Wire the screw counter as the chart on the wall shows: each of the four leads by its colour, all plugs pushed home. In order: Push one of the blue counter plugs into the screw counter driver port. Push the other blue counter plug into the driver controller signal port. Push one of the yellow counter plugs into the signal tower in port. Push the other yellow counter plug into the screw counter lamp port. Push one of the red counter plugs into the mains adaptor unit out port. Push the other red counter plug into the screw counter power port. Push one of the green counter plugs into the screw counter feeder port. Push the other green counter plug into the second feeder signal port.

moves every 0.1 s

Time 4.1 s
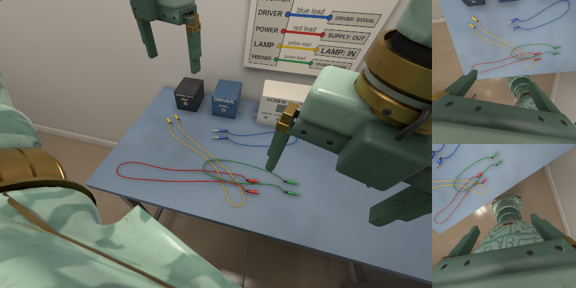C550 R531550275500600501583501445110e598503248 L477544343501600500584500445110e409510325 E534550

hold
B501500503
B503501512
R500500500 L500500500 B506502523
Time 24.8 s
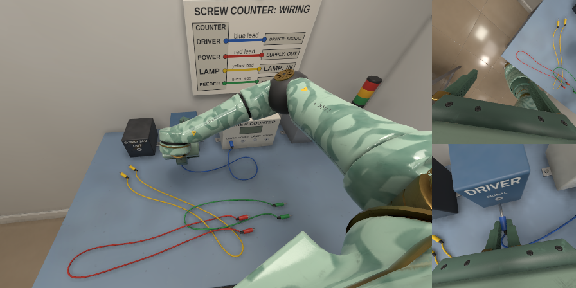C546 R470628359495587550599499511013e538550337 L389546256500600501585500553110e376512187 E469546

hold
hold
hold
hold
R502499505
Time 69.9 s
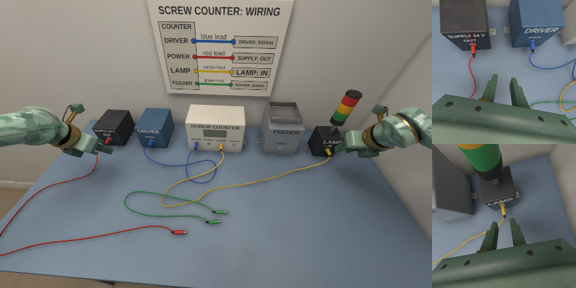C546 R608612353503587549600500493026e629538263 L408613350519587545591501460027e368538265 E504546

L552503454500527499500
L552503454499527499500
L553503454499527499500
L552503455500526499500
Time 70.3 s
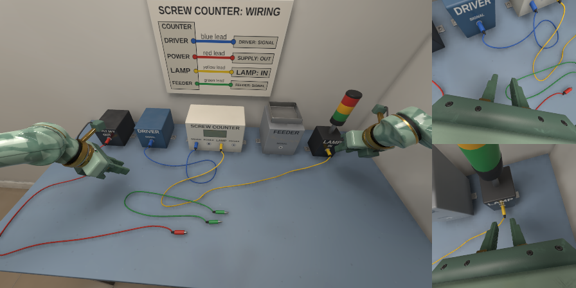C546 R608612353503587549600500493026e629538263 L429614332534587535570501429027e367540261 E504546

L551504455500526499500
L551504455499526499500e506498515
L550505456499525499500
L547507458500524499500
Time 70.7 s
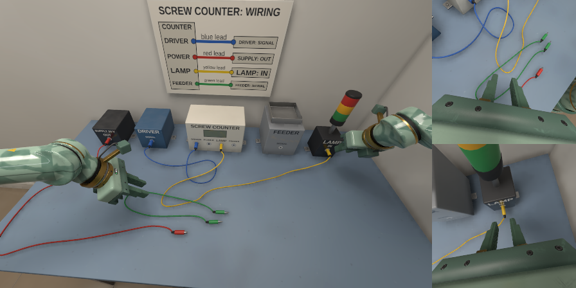C546 R608612353503587550600500493026e629538263 L450616314545587521541500409027e369540267 E504546

L545510459500524499500
L543511462500522499500
L540512465499520499500
L531511472499516499500
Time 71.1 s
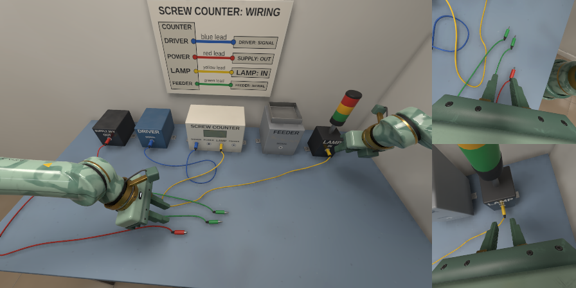C546 R608612353503587549600500493026e629538263 L468621298549587506511500401027e377544279 E504546

L521509480500511499500
L510505489500506499500
hold
L500500500
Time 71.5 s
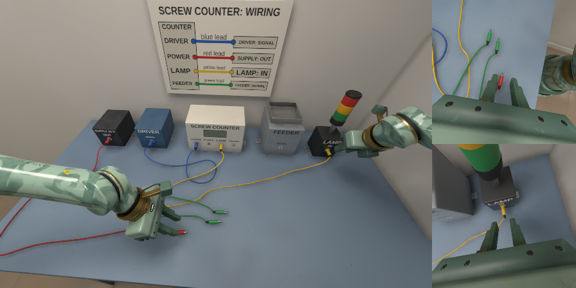C546 R608612353503587549600500493026e629538263 L474623293550586500500500400027e381546284 E504546

L500500500
L500502500
L500511500
L499521501e505509504
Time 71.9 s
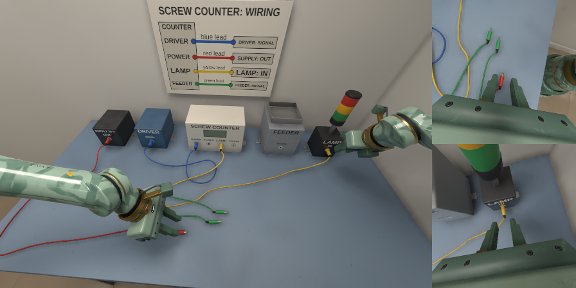C546 R608612353503587549600500493026e629538263 L474627294550586500500500400027e381547284 E504546

L499525501
L499524501
L499520499500499501500
L500515499
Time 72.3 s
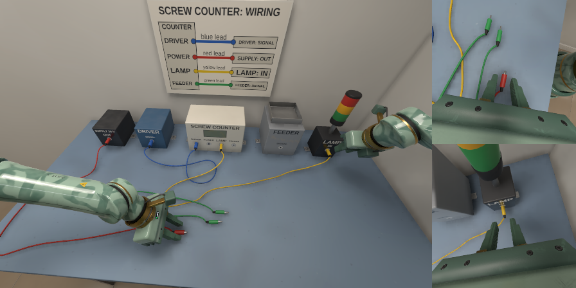C546 R608612353503587549600500493026e629538263 L474636294550587500501500400027e384552285 E504546

L500508500
hold
hold
L500499499501500500473
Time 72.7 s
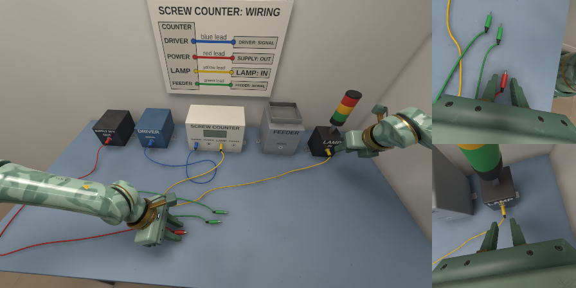C546 R608612353503587549600500493026e629538263 L474637294550587500501500400023e384554285 E504546

hold
hold
L500500500
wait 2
L500488500
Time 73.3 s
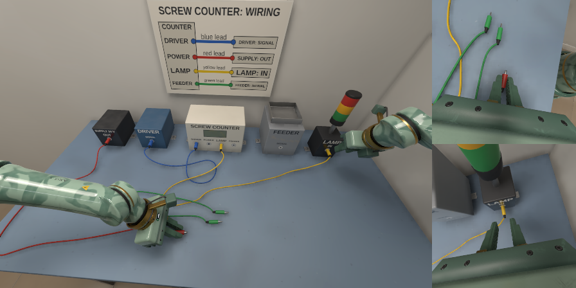C546 R608612353503587549600500493026e629538263 L474637294550587501501500400011e384554285 E504546

L500475501
L501462508500496500500
L502458517499490500500
L504466532500481500500
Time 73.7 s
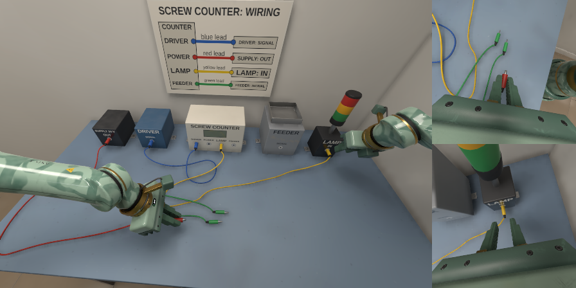C546 R608612353503587550600500493026e629538263 L474622299549587505511500401011e381547284 E504546

L506479545500473500500
L506488552500468500500e514497514
L505492554501467500500e516498516
L505494554501467500500
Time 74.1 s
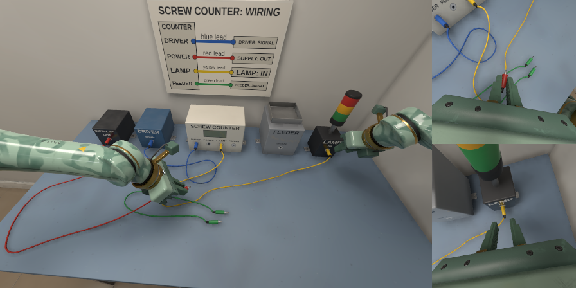C546 R608612353503587549600500493026e629538263 L476617320542587526553500415011e386544289 E504546

L506496553501468500500
L506498552501468501500
L505500552501468501500
L505502551501469500500
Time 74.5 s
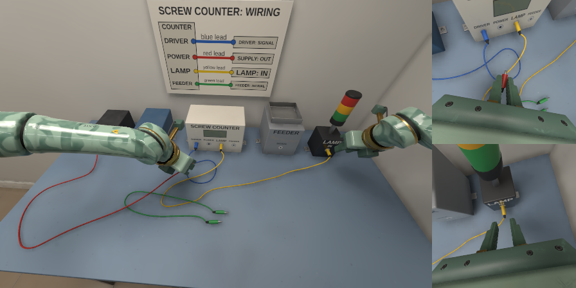C546 R608612353503587549600500493026e629538263 L478616342526587541585500447011e397546297 E504546

L504505550501470500500e536503520
L504508547501471501500
L504509543501473501500
L503510533501479500500
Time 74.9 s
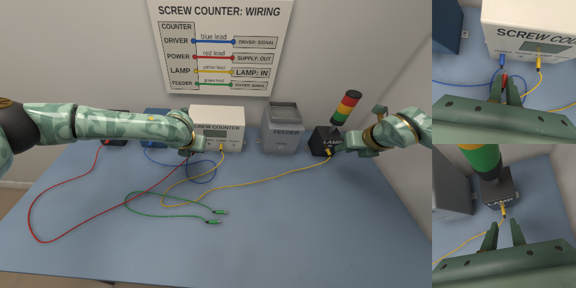C546 R608612353503587549600500493026e629538262 L480620360508587548599500484011e412547305 E504546

L502508523501485500500
L500505511
L500501503501498500500
hold
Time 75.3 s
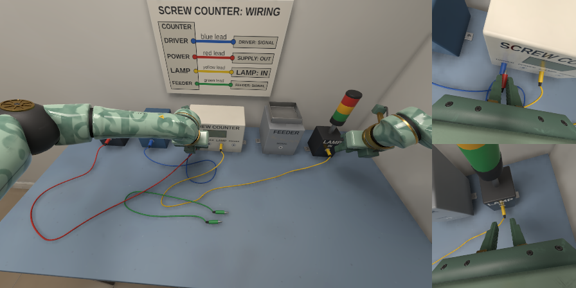C546 R608612353503587549600500493026e629538263 L480621365503587550600500494011e418549307 E504546

hold
L509504500
L518508500500499501500
L525510500
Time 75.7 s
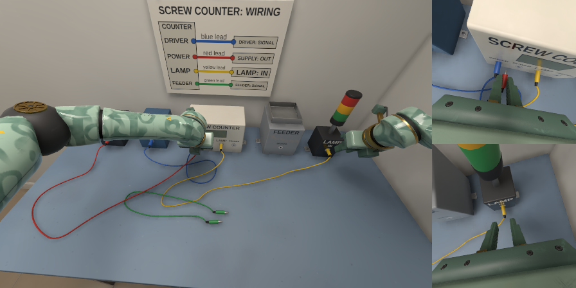C546 R608612353503587549600500493026e629538263 L485624365502587549600500495011e422551307 E504546

L525511501
L520509504
L514507505
L507503504
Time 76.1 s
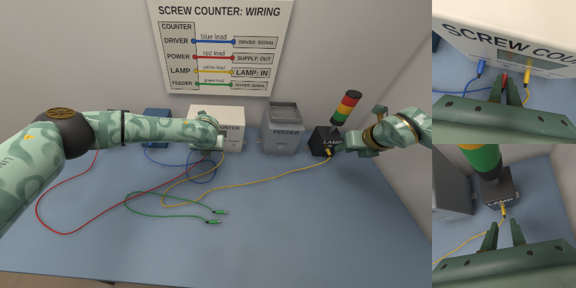C546 R608612353503587549600500493026e629538263 L493627367502587549600501495011e431554308 E504546

hold
hold
hold
hold
L498500504
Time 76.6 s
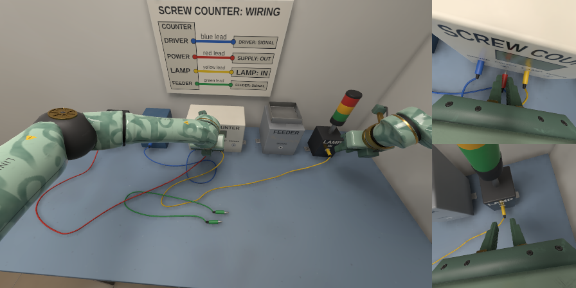C546 R608612353503587549600500493026e629538263 L493627367502587550600501495011e431555308 E504546

L496500508
L497499509
L499499508
hold
